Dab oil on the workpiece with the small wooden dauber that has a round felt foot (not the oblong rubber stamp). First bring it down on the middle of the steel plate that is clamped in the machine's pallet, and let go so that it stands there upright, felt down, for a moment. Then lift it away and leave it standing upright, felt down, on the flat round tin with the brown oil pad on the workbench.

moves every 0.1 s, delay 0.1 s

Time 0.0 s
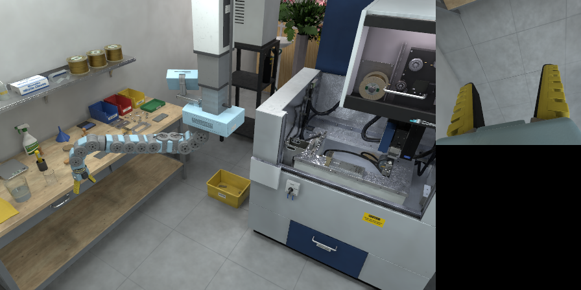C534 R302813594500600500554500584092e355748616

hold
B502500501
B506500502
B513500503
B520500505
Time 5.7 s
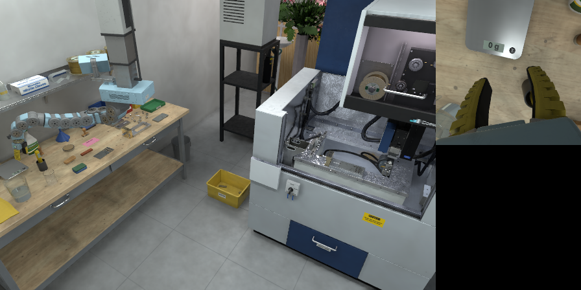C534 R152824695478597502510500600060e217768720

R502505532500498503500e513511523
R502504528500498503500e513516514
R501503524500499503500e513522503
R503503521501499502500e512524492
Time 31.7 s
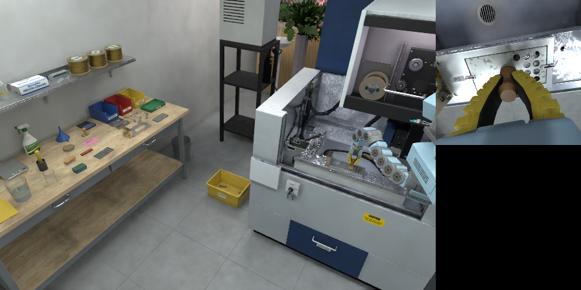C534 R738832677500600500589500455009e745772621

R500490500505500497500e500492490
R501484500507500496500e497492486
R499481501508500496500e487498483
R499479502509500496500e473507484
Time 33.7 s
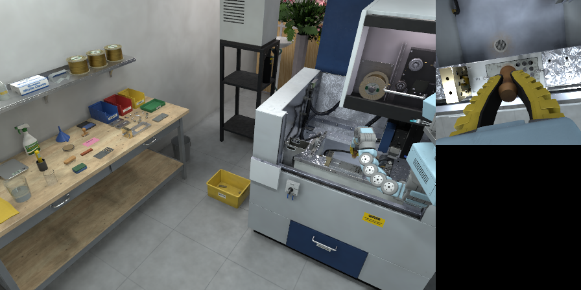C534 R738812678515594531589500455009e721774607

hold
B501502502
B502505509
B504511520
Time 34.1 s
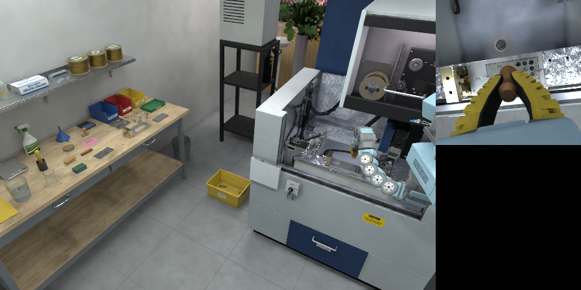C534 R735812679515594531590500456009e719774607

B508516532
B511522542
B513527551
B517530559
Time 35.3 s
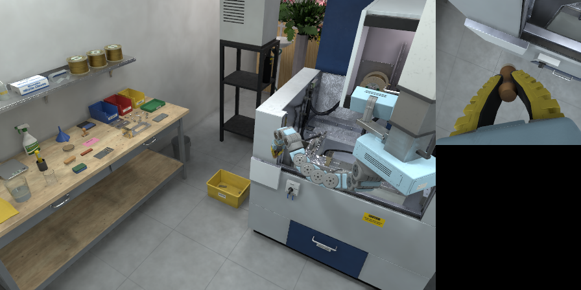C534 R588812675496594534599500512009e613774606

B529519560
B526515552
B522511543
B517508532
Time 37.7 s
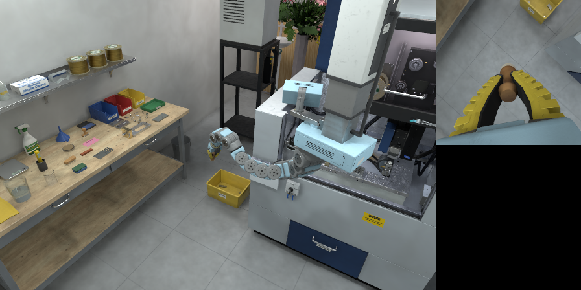C534 R487812674486594531591500541009e532774615

B552514514
B554514515
B556514516
B559514516
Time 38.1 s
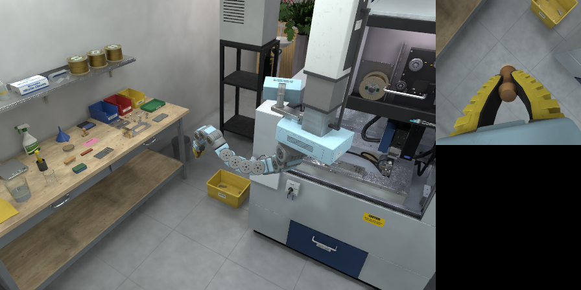C534 R460812680484594530589500545009e507774624

B561514516
B563514517
B565513518
B566512518
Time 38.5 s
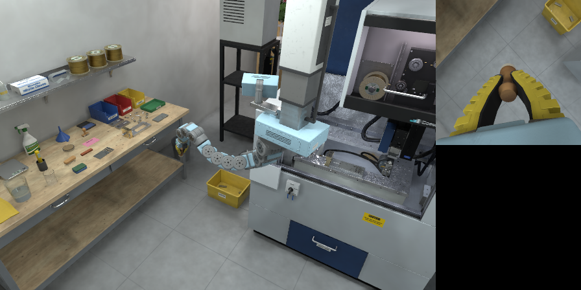C534 R433812686483594530587500550009e487774631

B568512518
B569511518
B570510518
B571509519
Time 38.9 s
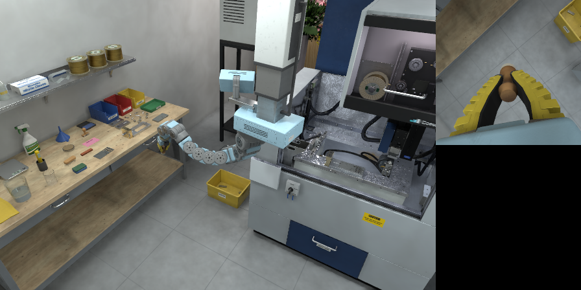C534 R397812695481594529584500555009e450774644

B573508519
B573507519
B573506519
B574505519
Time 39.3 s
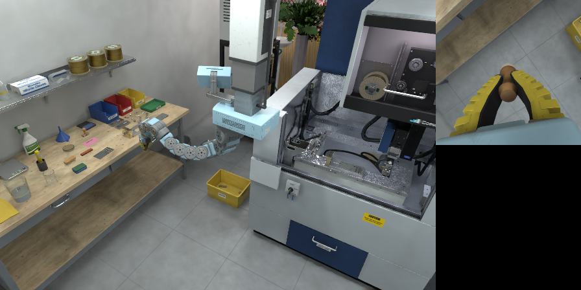C534 R368812702480594528581500559009e427774653

B574504519
B574503520
B574502520
B573500519
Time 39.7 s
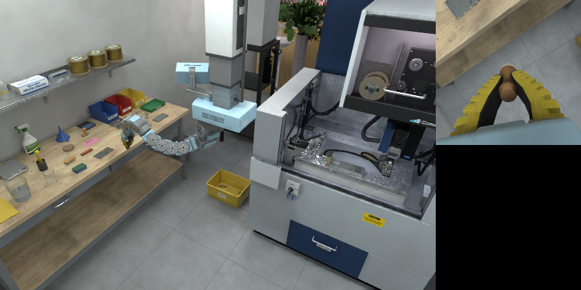C534 R334812709478594526577500564009e397774663

B572499519
B572499519
B571497518
B570496518
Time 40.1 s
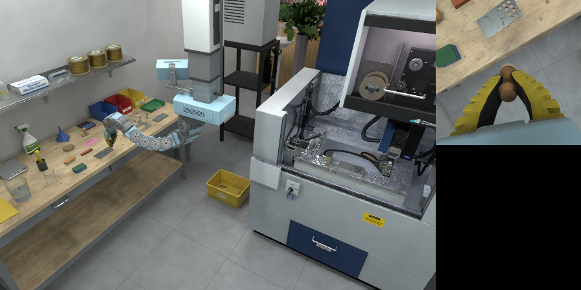C534 R298812717476594525572500569009e360774677

B568496518
B566494518
B564493517
B563494517
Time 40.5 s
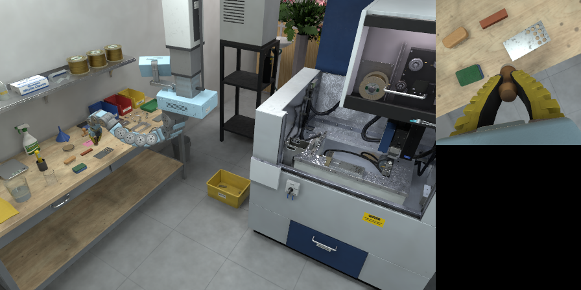C534 R269812724475594523568500573009e333774686

B561493516
B559491516
B557491515
B555491515
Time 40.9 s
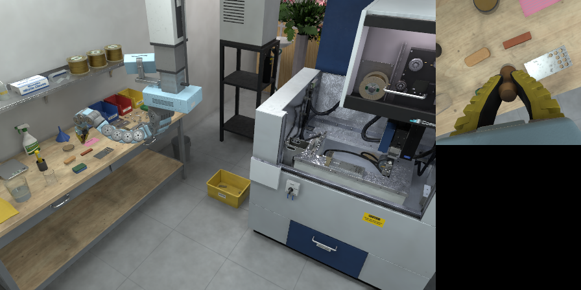C534 R247812728474594522565500576009e315774693

B552491514
B549491514
B547491513
B544491512
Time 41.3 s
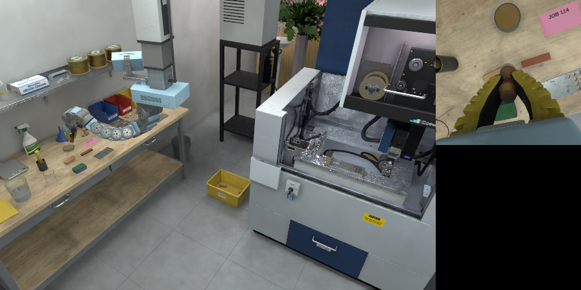C534 R222812733473594521561500579009e289774702

B541491511
B538491511
B536491510
B533492509
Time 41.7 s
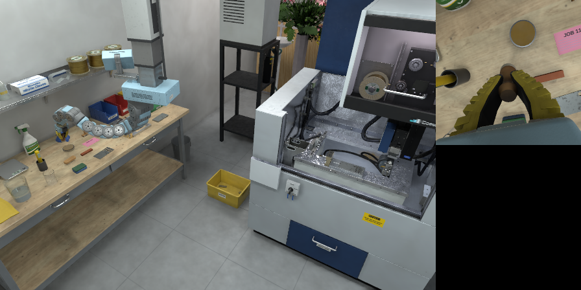C534 R206812736472594520559500581009e274774707

B530493509
B527493508
B524493507
B521494506
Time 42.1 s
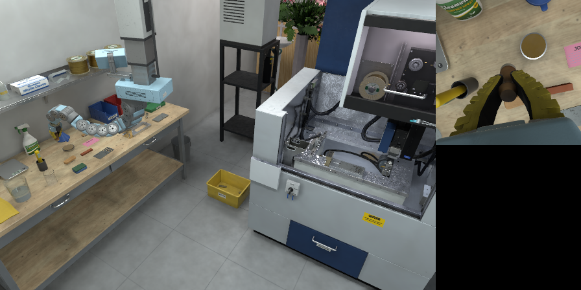C534 R194812738472594519557500582009e263774711

B518495505
B514496504
B511497503
B509497502
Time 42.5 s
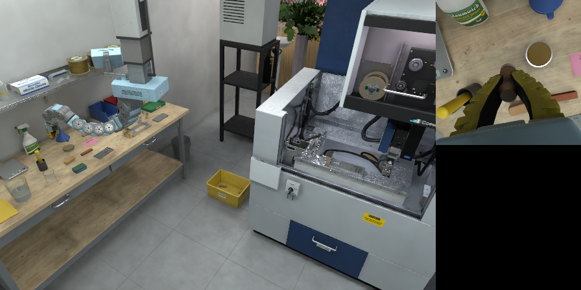C534 R188812739471594519555500583009e257774713

B506498502
hold
hold
hold
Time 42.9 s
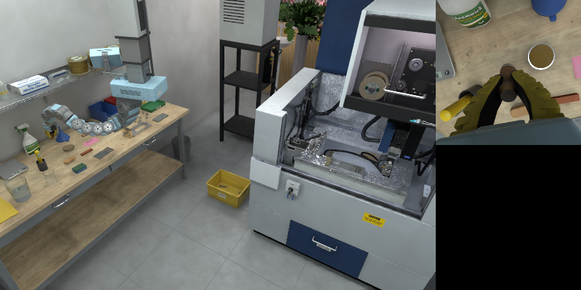C534 R187812739471594519555500583009e256774714

hold
R502503506499498498500e496503505
R504507512498496495500e493505513
R505509518497494494500
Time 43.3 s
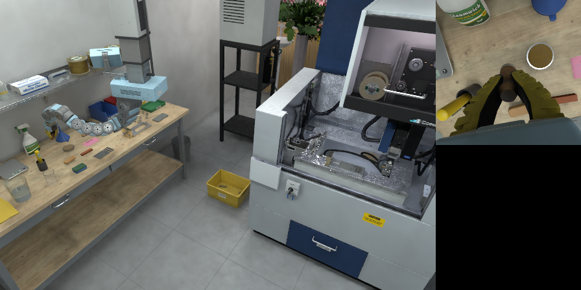C534 R188814742474595516552500585009e254775716

R506510520496493492500e496497535
R508513523496492491500e499492546
R509514524495491491500e501490553
R510517525494490490500e499492555
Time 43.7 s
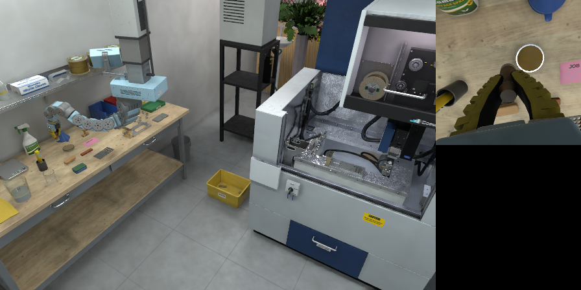C534 R191819752485598509541498591009e253772735

R510520525494490489500e495495551
R509525523494491491500e496498546
R507529521496493493500e500496540
R506531516498496496500e501496532
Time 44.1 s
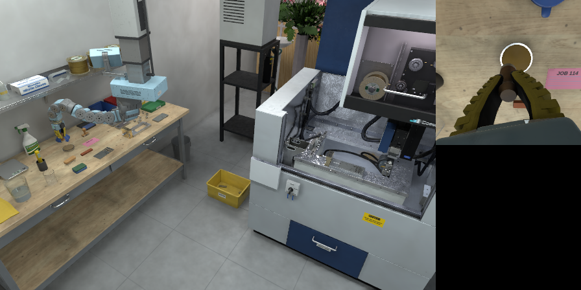C534 R194829761498600502529499596009e251771751

R503530510e505497522
R502528504e505500513
R501523502
R501517499
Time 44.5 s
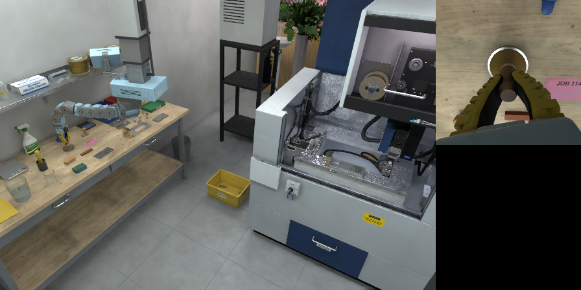C534 R196843765501600500527499596009e252771762

R500510499
R499505500
hold
hold
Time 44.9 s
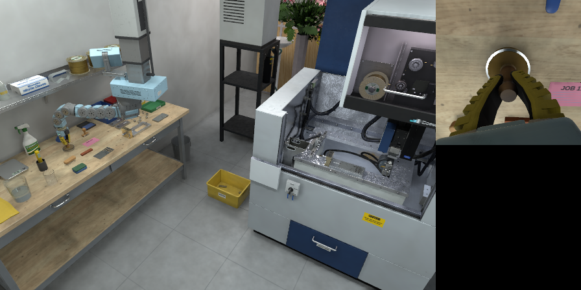C534 R195846765500600500527500596009e252772762

R500500500
hold
hold
hold
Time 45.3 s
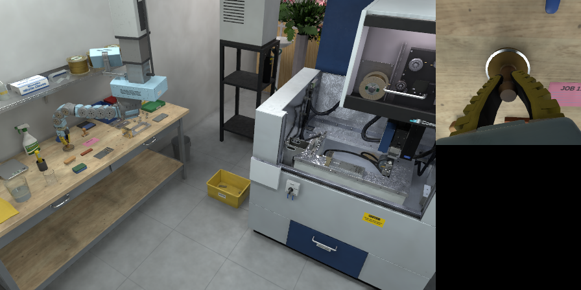C534 R195846765500600500527500596009e252772762

R500500500500500500540
R500500500500500500540
R500500500500500500540
R500500500500500500533
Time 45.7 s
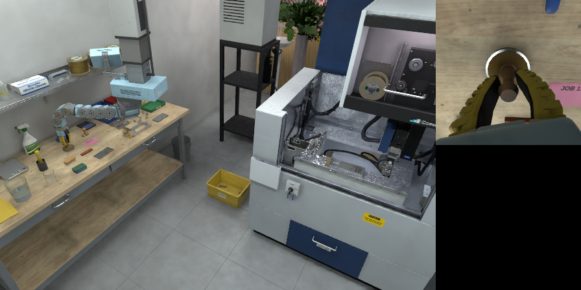C534 R195846765500600500527500596046e252772762

hold
hold
hold
R501497499
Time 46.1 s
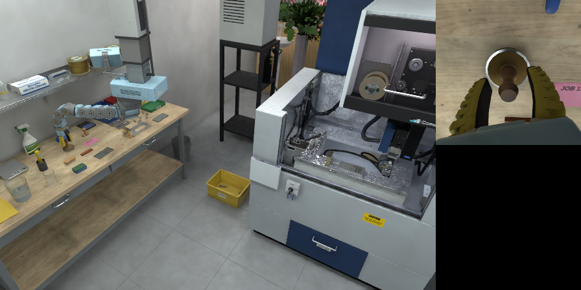C534 R195846765500600500527500596060e252772762

R501491499
R500483499
R499476500
R499472501e499481504
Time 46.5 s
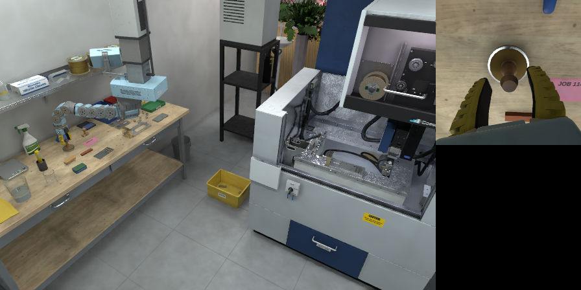C534 R196838765499600501527500596060e253769762

R500472501e499472507
R500475500e498468508
R500480500
R501487501e499482505
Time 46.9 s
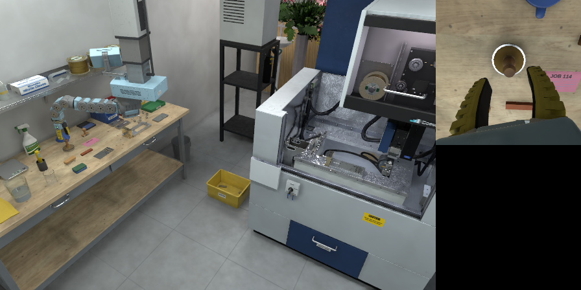C534 R195827765499600501527499596060e253757764

Re498488504
hold
hold
hold
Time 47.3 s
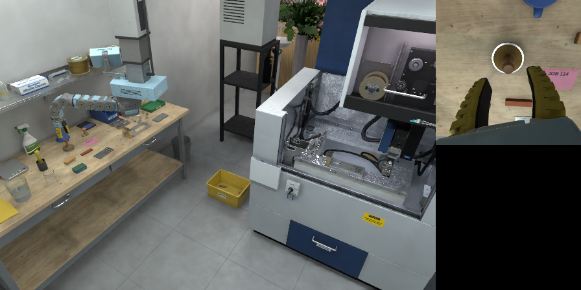C534 R196826765500600500527500596060e252754765

hold
hold
hold
hold
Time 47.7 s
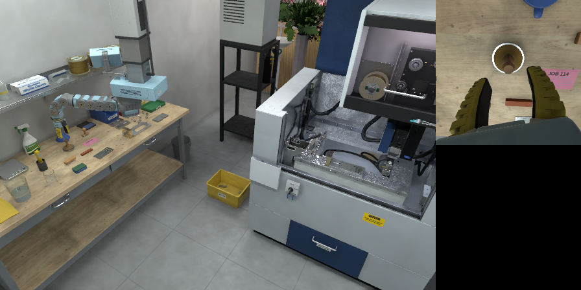C534 R196826765500600500527500596060e252754765

hold
hold
hold
hold
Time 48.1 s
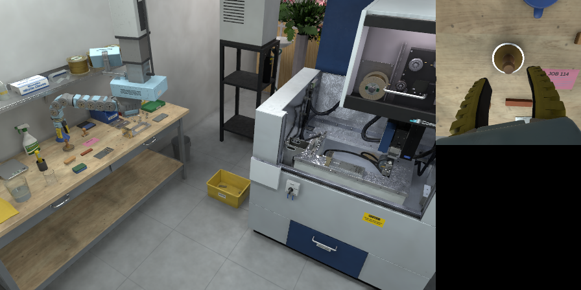C534 R196826765500600500527500596060e252754765

hold
hold
hold
hold
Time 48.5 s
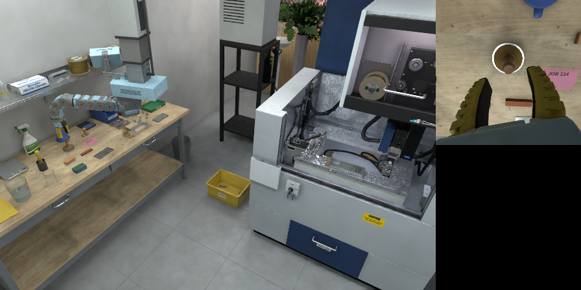C534 R196826765500600500527500596060e252754765

done
